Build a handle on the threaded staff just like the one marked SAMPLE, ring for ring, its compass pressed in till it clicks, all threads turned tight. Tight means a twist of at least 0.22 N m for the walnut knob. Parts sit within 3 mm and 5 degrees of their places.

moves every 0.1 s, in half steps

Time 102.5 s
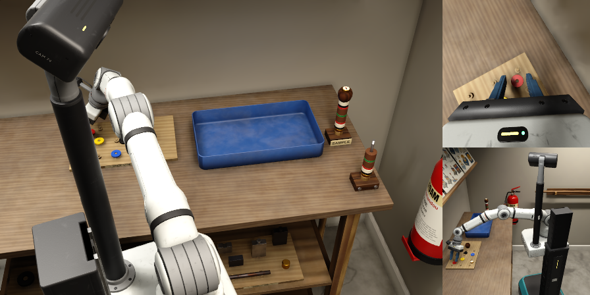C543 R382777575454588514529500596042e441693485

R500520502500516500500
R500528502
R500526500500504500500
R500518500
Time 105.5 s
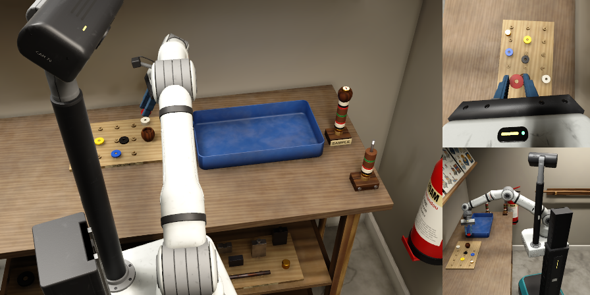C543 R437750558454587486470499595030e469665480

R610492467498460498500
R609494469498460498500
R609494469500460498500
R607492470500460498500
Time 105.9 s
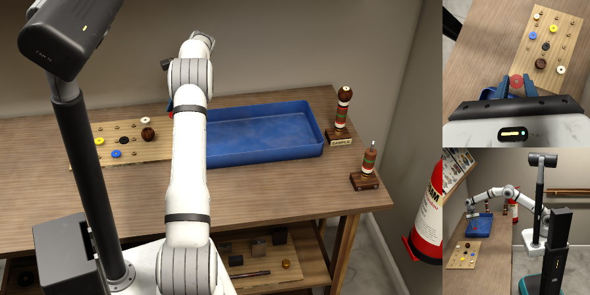C543 R457748553459588475447499585030e479665480

R605490470500460498500
R605492472498460498500
R605492470498460498500
R603492470500460500500
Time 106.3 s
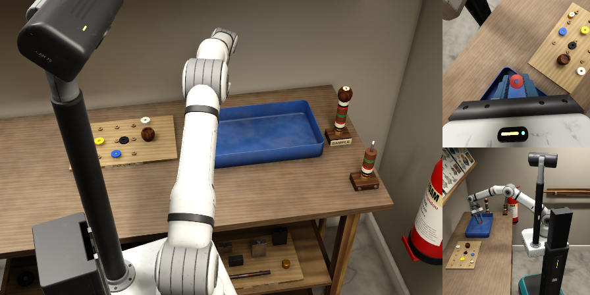C543 R481746546469588463423500564030e487665479

R603492470500460500500
R603492470500460498500
R605492472500460498500
R605492472500460498500
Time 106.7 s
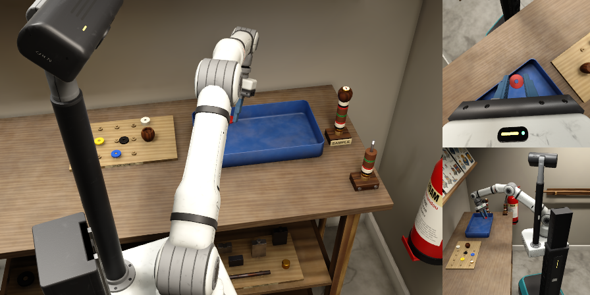C543 R502744539481588456408499540030e494665478

R605492470500460498500
R605492470500460498500
R609490469500460498500
R611490471500460500500
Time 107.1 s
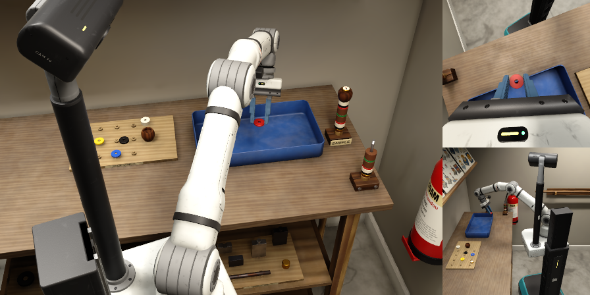C543 R525742533494588453401500512030e501664476

R611490471500460500500
R613490471500460498500
R615490468500462498500
R615490468500462498500
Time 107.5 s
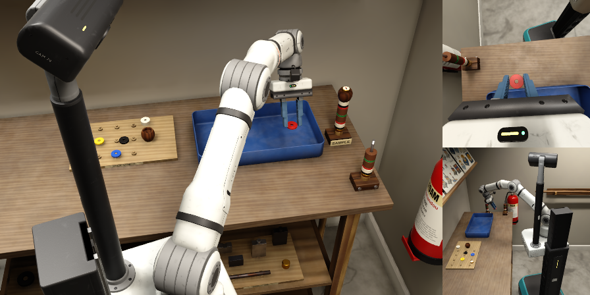C543 R548740527507588453401499484030e508663472

R615490470500464498500
R613488471500466498500
R613490471500466498500
R615490470502468498500
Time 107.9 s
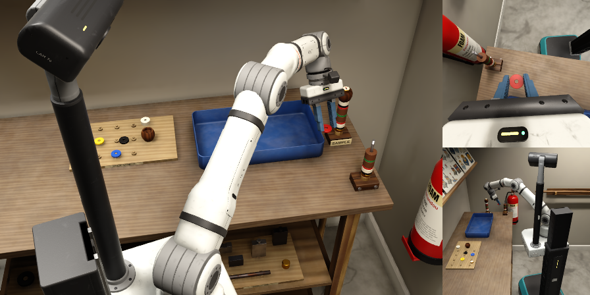C543 R572738520519588456408499460030e516662468

R615490468502470500500
R613488469500472500500
R605494472500476498500
R592500478500482498500
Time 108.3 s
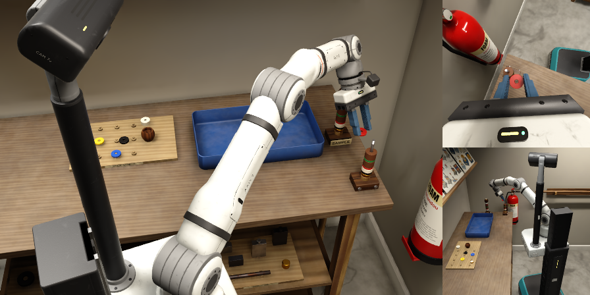C543 R592737515526588460416499445030e525663464

R564510484
R535518491
R514514496
hold
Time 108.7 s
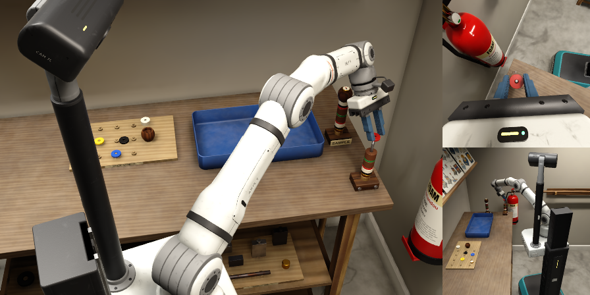C543 R601739512528588461419500442030e530667463

hold
hold
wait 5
R500508498
R500516498
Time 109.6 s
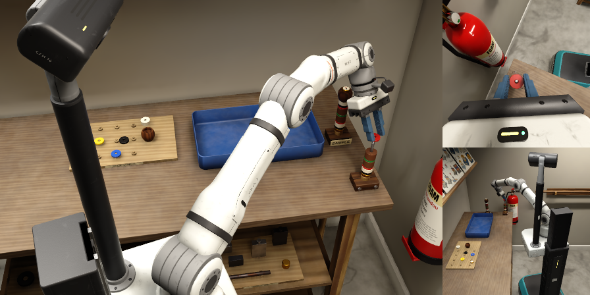C543 R601740512528588461419500442030e530667463

R502524498
R500528500
R500536500
R500542500
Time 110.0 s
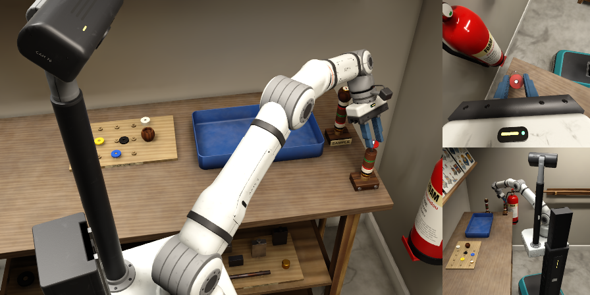C543 R601746512528588461419500442030e530669464

R500538500502500498500
R500526500
R498512500
hold
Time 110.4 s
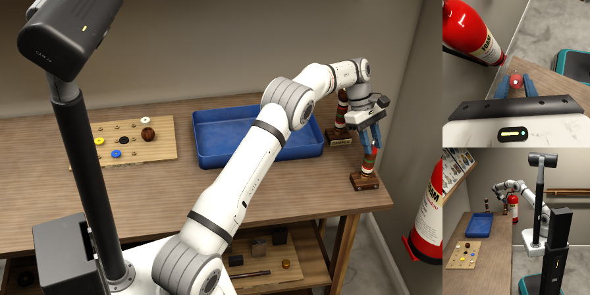C543 R601752512529588461419501442030e531670465

R500500500
hold
R500498500500500500512
hold
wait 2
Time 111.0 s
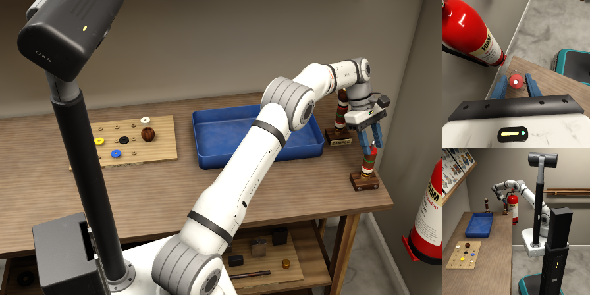C543 R602752512529588461419501442042e531670465

hold
hold
R492498511
R480494525
R461490548500498500500
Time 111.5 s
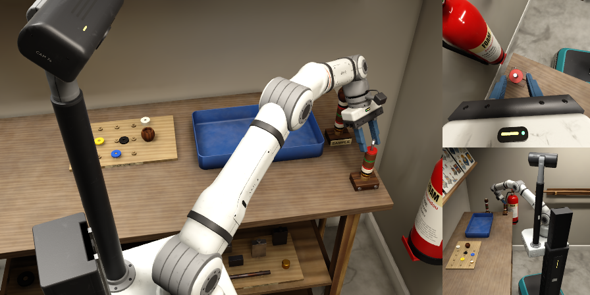C543 R599751516529588461419501442042e530671466

R447488561500494500500
R425490562500490500500
R407496555500486500500
R395502540500482500500
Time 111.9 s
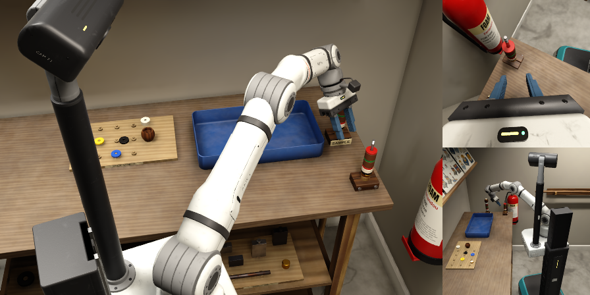C543 R582749528532588464424501435042e522671471

R389508529500480500500
R388508523500478500500
R388508523500476502500
R388510523500476502500
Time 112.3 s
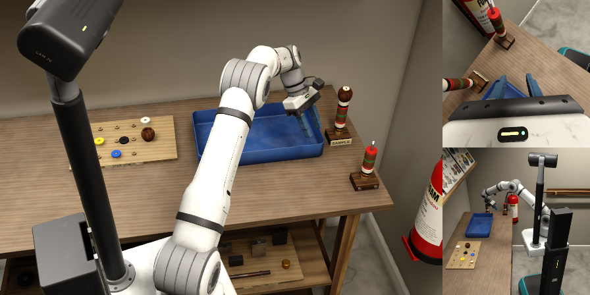C543 R559751533537588470435501424042e508662472

R388510523500474502500
R386508523500474500500
R386508523500474500500
R388510523500472500500
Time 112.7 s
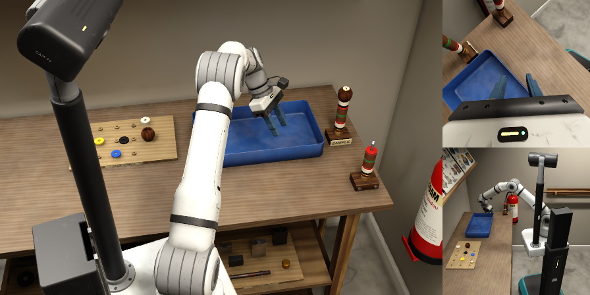C543 R536753538543588477451501413042e495657472

R388510523498472500500
R388510523498470502500
R387510525500470502500
R387510525500470500500
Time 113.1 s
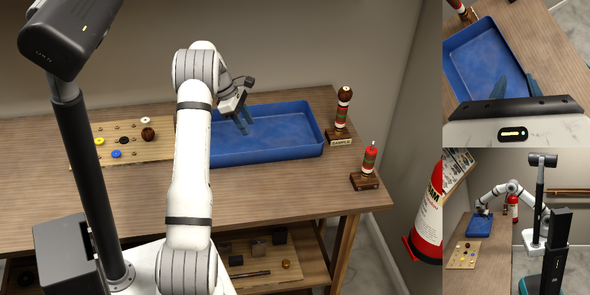C543 R515755543546588485468500405042e482655472

R386510523500470500500
R386510523500470502500
R388508523500472502500
R388510523500472500500
